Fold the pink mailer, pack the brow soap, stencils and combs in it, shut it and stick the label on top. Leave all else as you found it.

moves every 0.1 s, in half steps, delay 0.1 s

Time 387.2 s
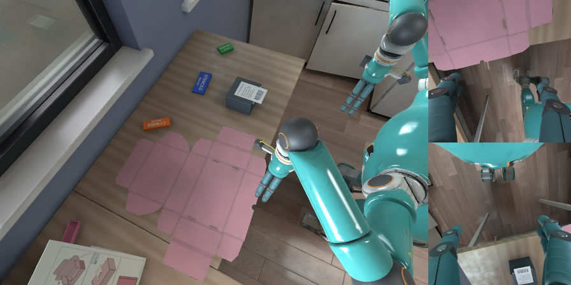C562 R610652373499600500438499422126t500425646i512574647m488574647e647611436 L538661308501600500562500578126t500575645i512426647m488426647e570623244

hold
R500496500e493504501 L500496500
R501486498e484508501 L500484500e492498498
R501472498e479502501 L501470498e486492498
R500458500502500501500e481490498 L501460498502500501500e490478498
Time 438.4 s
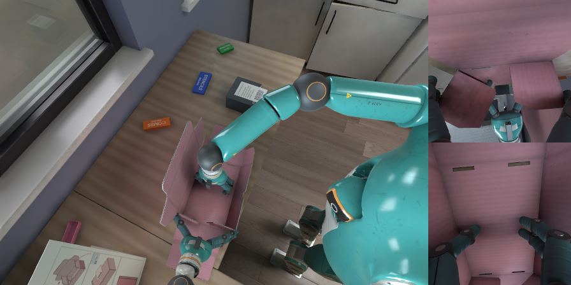C562 R493699314501600500595499468066t500458646i512541647m488540647e555614345 L487696284521555581406487533126t500603625i512405634m488403632e509630180

Ri500493500 L493500506500498496500i500510506
Rm500501500 L493500506499498493500t500496503i500506504m500503502
L494498504497500492500i500503502m500512507
L494498504496502489500m500514508
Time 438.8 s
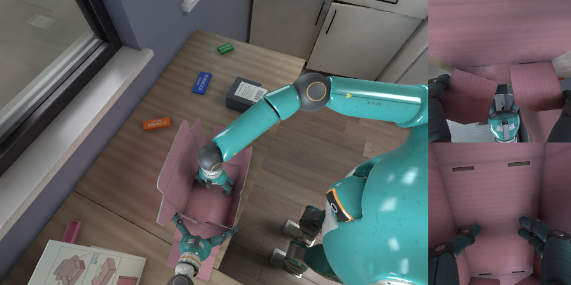C562 R493699314501600500595499468066t500458645i512541647m488540647e555614345 L486696284521554581406490532126t500603625i512414639m488400630e509630180

L491500505496502489500t500497503i500502501m500508505
L491500505496502489500t500495504i500503501m500505502
L491498505498502490500t500495504i500503502m500503501
Rm500502500
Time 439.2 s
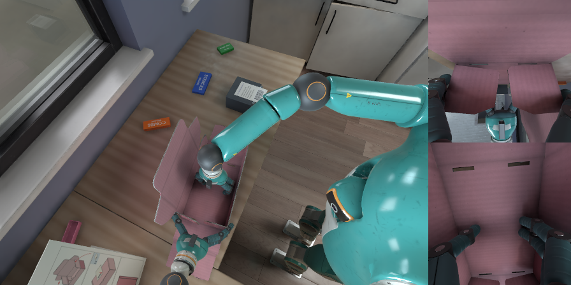C562 R493699314500600500595500468066t500458645i512541646m488540646e555614345 L485695285526554580406497533126t500600628i512416640m488411637e507631183

L496500500499500497500i500504502m500501501
L496500498t500497502i500506503m500502502
Li500507503m500503502
Ri500492501 Lt500496503i500507503m500504502
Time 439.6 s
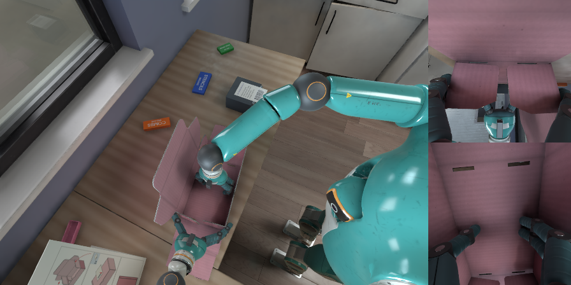C562 R493699314500600500595500468066t500458645i512541646m488540646e555614345 L485695285528554579406499534126t500597630i512417641m488412637e507631183

Lt500496503i500507503m500504502
Rm500502501 Lt500496503i500508503
Lt500496503i500508504m500504503
Rt500501501 Lt500496503i500509504m500505502
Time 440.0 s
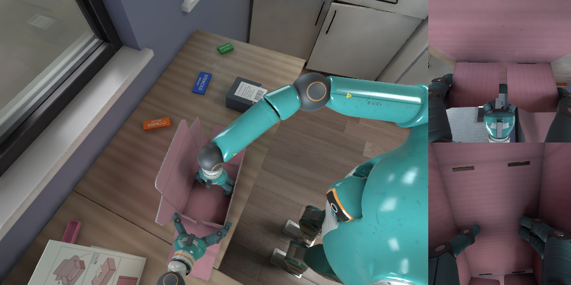C562 R493699314500600500595500468066t500458645i512541646m488541646e555614345 L485695285528554579406499534126t500594632i512420642m488416639e507631183

L497502501498500499500t500495503i500510504m500505502
Lt500494504i500512505m500506503
Li500512505
Rm500503500 Lt500495503i500513505m500505503
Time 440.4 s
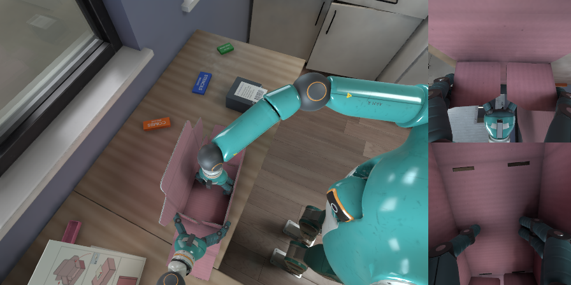C562 R493699314500600500595500468066t500458646i512541647m488541647e555614345 L485695285528555579406500534126t500591634i512422643m488420642e507631183

L495502502t500495503i500514505m500507503
Rt500501500 Lt500495503i500515505m500508503
R500518500t500503500m500499500 Lt500495503i500516505m500509503
R500508500t500511500i500488500m500489500 L494506504t500487508i500524508m500516507
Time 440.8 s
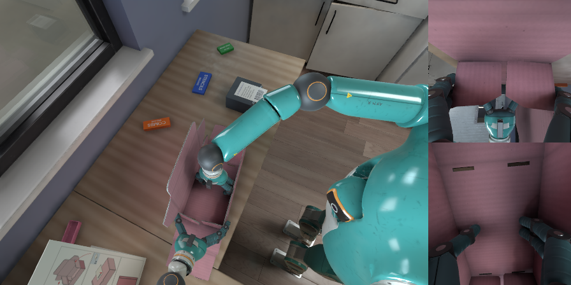C562 R493699314500600500595500468067t500458646i512541647m488542647e555614345 L485695284528555579406500534126t500590635i512423644m488423643e507630183

R499490502t500512500m500488500 L494508504502500501500t500486508i500525508m500517507
R501456507t500512500i500488500m500488500 Lt500485509i500526508m500517507
R504420515t500508500i500493500m500492500 Lt500484509m500517506
R513416539489498506500t500512497i500491498m500491498 Lt500483509i500526507m500517506
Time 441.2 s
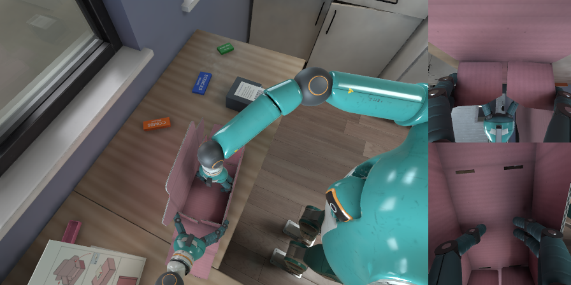C562 R493690316500600500595500468042t500470646i512528647m488529647e557607348 L484695285529554579406500534126t500591635i512425646m488426645e507631183

R521438563474496512500t500503500i500498500m500498500 Lt500481510i500526507m500517506
R526462585465496519500t500506498i500496499m500496499e568468642 L499510502i500527507m500518506
R528480597459494523500t500515495i500488497m500488497e583500649 Lt500480510m500519506
R529488602456494524500t500500501i500500501m500500501e595532646 Li500528507m500520506
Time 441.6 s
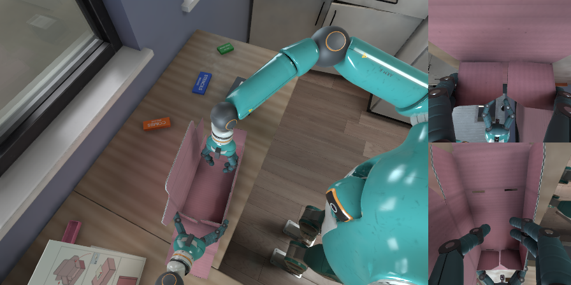C562 R499680332487596477596506471026t500479644i512522646m488523645e571600376 L485695285529554579406500534126t500592634i512426646m488426645e507631183

R526490600456494524500t500507498i500494499m500494499e598554625
R516494598454494523500t500492503i500505502m500504502e590572600
R503500597456494524500
R470508583470496517500
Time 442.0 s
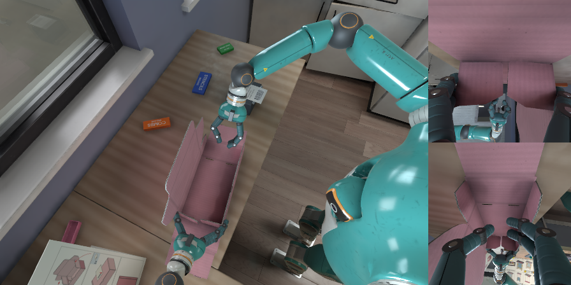C562 R502678352472580446595514472025t500479645i512521646m488521646e590615398 L485695285529554579406500534126t500592634i512426646m488426646e507631183

R435518558 Lt500480510i500528507m500521506
R425530524497498501500
R432540499
R452548480 Li500529507m500522506
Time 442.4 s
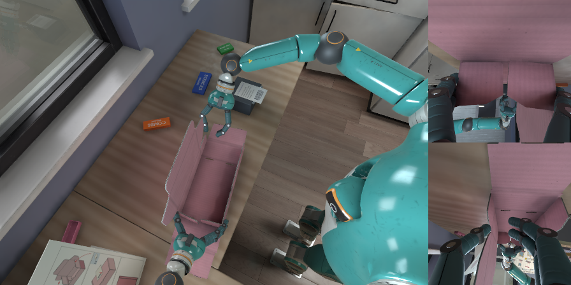C562 R489683359471575441595515473029t500476645i512523647m488523647e579625390 L485695285529554579406500534126t500592634i512426646m488427646e507631183

R471552469
R504540473506502501500 Lt500479511i500530507m500523506
R534522483512502503500
R551508482515502505500
